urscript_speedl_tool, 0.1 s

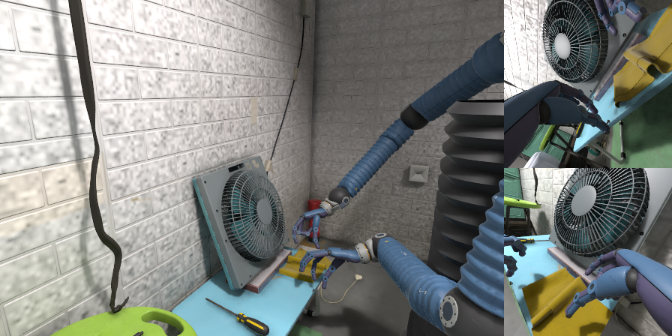R 206 562 1072, -24 81 -54, -97 -20 13, 46, tips 15 -2 143, 15 84 142, 7 35 81, -9 32 71. L 215 599 881, -59 79 -19, 80 54 -26, 52, tips 26 -18 145, 23 -58 142, 6 -111 142, -10 -112 137. Camera 915, 0 24 97, 100 1 0

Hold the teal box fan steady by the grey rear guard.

speedl(in_tool([0.000, 0.000, 0.000, 0.00, 0.00, 0.00]), a=5) # right
rq_move(154) # right
set_thumb([0.000, 0.000, 0.000]) # right
set_index([0.000, 0.000, 0.000]) # right
set_middle([0.000, 0.000, 0.000]) # right
set_ring([0.000, 0.000, 0.000]) # right
speedl(in_tool([0.000, 0.000, 0.000, 0.00, 0.00, 0.00]), a=5) # left
rq_move(154) # left
set_thumb([0.000, 0.000, 0.000]) # left
set_index([0.000, 0.000, 0.000]) # left
set_middle([0.000, 0.000, 0.000]) # left
set_ring([0.000, 0.000, 0.000]) # left
